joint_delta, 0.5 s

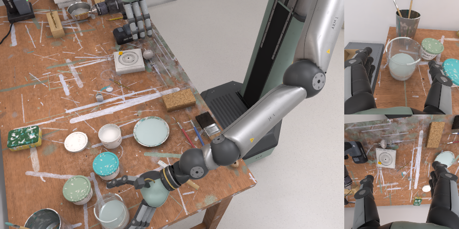R joints 115 3 -116 80 -70 29 76, 570 1 262, 0 0 -100, 0 100 0, 126, tips 0 -75 145, 23 74 147, 0 74 147, -23 74 147. L joints 32 34 -16 51 -20 -7 125, 803 480 73, 90 -3 -44, -3 -100 0, 126, tips 0 72 145, 23 -72 146, 0 -72 146, -23 -71 146. Torso joints 765. Camera 761 731 788, -23 -53 -81, -91 41 0

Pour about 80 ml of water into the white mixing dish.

R499500499499500500499500 L347587576760469408607499t500503500i500498500m500499501r500498500
